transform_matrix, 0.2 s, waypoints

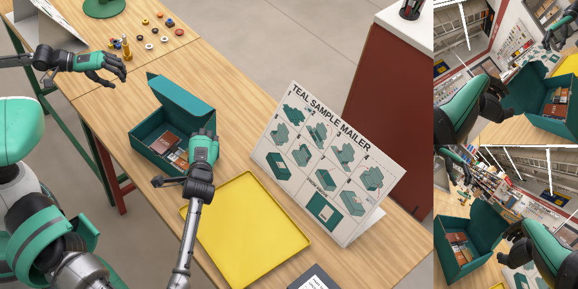R 514 -191 1037, 40 40 -82, 59 57 57, 35, tips 15 22 124, 21 71 125, 4 74 125, -13 74 121, -27 75 109. L 501 169 1055, 46 -41 -79, -59 52 -62, 31, tips 15 -24 125, 21 -70 125, 4 -69 126, -13 -70 121, -28 -72 109. Base. Camera 20 -780 2048, 43 44 -79, 72 -69 0
right matrix: -0.696 0.594 0.404 0.514 0.718 0.568 0.402 -0.191 0.010 0.570 -0.822 1.037; gripper: 0.035; thumb: 0.015 0.022 0.124; index: 0.021 0.071 0.125; middle: 0.004 0.074 0.125; ring: -0.013 0.074 0.121; little: -0.027 0.075 0.109
left matrix: -0.661 -0.590 0.463 0.501 -0.750 0.518 -0.410 0.169 0.002 -0.619 -0.786 1.055; gripper: 0.031; thumb: 0.015 -0.024 0.125; index: 0.021 -0.070 0.125; middle: 0.004 -0.069 0.126; ring: -0.013 -0.070 0.121; little: -0.028 -0.072 0.109
base: 0.000 0.000 0.000

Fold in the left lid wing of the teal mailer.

right matrix: -0.693 0.603 0.395 0.514 0.721 0.569 0.395 -0.190 0.014 0.559 -0.829 1.037; thumb: 0.015 0.021 0.124; index: 0.021 0.073 0.125; middle: 0.004 0.073 0.125
left matrix: -0.697 -0.623 0.355 0.501 -0.717 0.611 -0.336 0.203 -0.008 -0.488 -0.873 1.043; gripper: 0.030; index: 0.021 -0.069 0.125
